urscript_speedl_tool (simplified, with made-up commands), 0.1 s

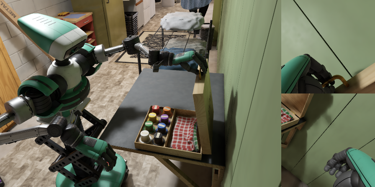R -182 637 526, 14 99 -2, 97 -14 -19, 35, tips 15 22 124, 21 71 125, 4 72 125, -13 72 122, -27 73 109. L 230 445 818, 72 66 -22, -63 75 20, 0, tips 15 -40 124, 21 -54 125, 4 -56 125, -12 -54 122, -28 -57 110. Base. Camera 837, -4 55 84, 100 8 0

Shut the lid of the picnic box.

right: speedl(in_tool([0.000, 0.000, 0.000, 0.00, 0.00, 0.00]), a=5)
right: rq_move(163)
right: set_thumb([0.000, 0.000, 0.000])
right: set_index([0.000, 0.000, 0.000])
right: set_middle([0.000, 0.000, 0.000])
right: set_ring([0.000, 0.000, 0.000])
right: set_little([0.000, 0.000, 0.000])
left: speedl(in_tool([-0.003, 0.066, -0.060, 0.00, 0.00, 0.00]), a=5)
left: rq_move(248)
left: set_thumb([0.000, 0.000, 0.000])
left: set_index([0.000, 0.000, 0.000])
left: set_middle([0.000, 0.000, 0.000])
left: set_ring([0.000, 0.000, 0.000])
left: set_little([0.000, 0.000, 0.000])
set_base([0.000, 0.000, 0.00])
